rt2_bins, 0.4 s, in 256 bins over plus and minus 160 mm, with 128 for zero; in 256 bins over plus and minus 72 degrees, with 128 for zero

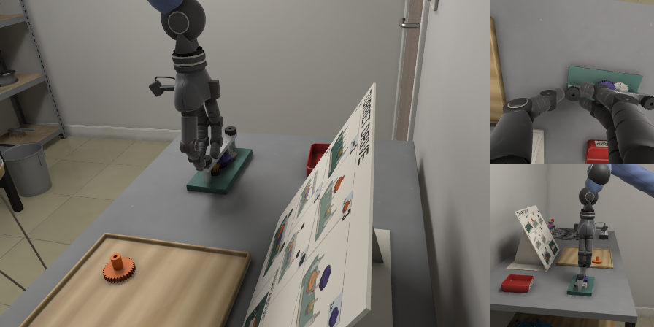R 708 -61 906, 0 -1 -100, 28 96 -1, 27, tips 0 -25 176, 15 24 178, -15 24 178. Base. Camera 795 -805 1282, -1 88 -48, 100 -4 -8

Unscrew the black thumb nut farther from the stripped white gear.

0 127 128 127 128 128 69 223 128 131 128 128 124 128 128 125 128 128 128 128
